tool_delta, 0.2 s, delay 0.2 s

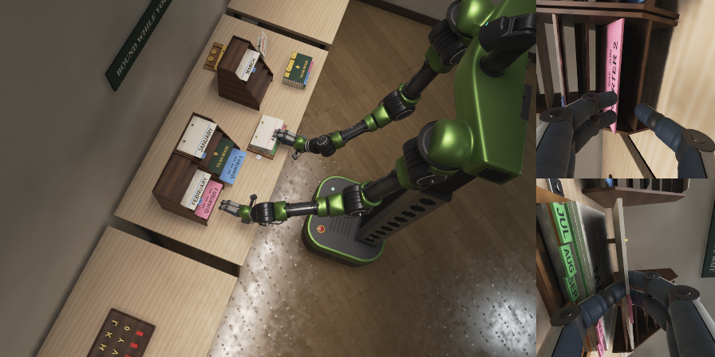R 165 1653 827, -93 3 37, -3 -100 0, 0, tips 0 -7 144, 12 8 146, -12 7 147. L -61 1628 469, -85 42 32, 39 91 -15, 18, tips 0 18 145, 12 -17 146, -12 -16 146. Base. Camera 1723, 7 94 35, 100 -7 0

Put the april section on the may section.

R501496500526500502501t500497500i500503500m500502500 L500495521500500500501t500500500i500500500m500500500 B500500500
